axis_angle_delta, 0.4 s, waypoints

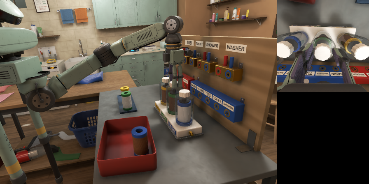R 838 -44 196, 0 0 -100, -9 100 0, 52. Base. Camera 597 -746 435, 9 93 -35, 99 -13 -9

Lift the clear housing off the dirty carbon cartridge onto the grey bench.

position: 0.0 0.0 0.0; rotation: 0.00 0.00 -1.00 56.9
base: 0.0 0.0 0.0
